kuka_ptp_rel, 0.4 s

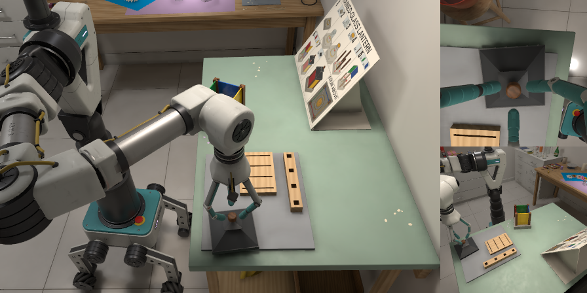R joints 116 67 -109 120 98 -87 -109, 512 -337 952, 0 0 -100, -94 34 0, 37, tips 0 -25 199, 22 12 199, -21 12 199. Torso joints 310. Base. Camera 580 -836 1705, -12 68 -72, 99 12 -4

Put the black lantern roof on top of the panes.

PTP_REL {A1 -2.16, A2 0.30, A3 -0.66, A4 0.44, A5 -2.11, A6 1.90, A7 0.21}
GRIP(37.9)
